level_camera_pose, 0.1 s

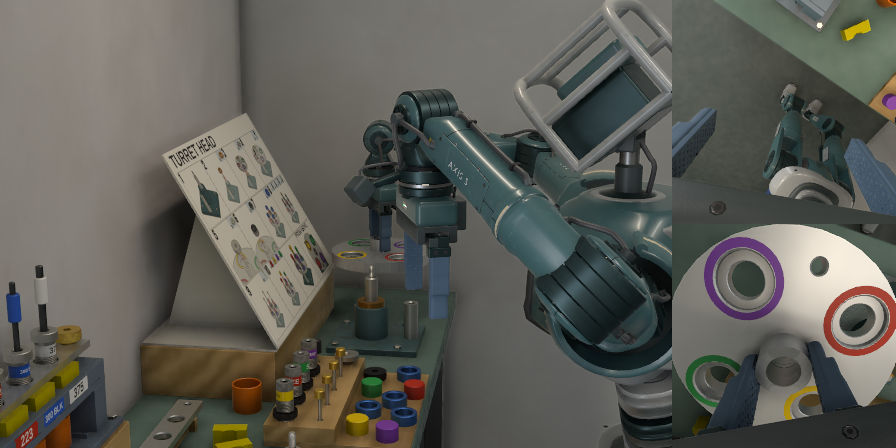R 81 531 2086, 0 100 1, 33 1 -94, 40. L 102 377 1235, 1 100 0, -16 1 99, 110. Base. Camera 1670, 0 23 97, 100 1 0
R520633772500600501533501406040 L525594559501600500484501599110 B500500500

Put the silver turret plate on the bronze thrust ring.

R519623762500600501534501406030 L526594558500600500484500599110
